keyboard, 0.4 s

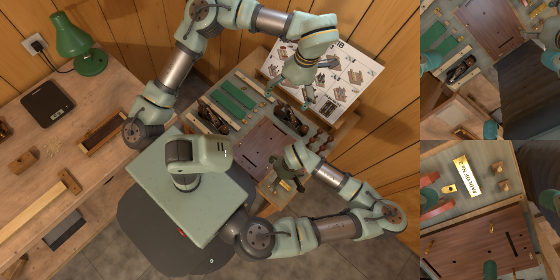R 274 1023 279, 0 100 0, -99 0 10, 112, tips 0 -66 147, 55 32 147, -55 32 147. L 240 693 451, 0 100 0, 61 1 -79, 111, tips 0 65 147, 54 -31 147, -54 -31 147. Base. Camera 1153, 0 92 39, 100 0 0

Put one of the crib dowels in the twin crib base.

R> a3 f9 s3 q3 x26 thumb 0 10 0 index -10 -6 0 middle 10 -6 0 L> a35 f50 w10 e11 x28 thumb 0 -10 0 index -11 6 0 middle 11 6 0
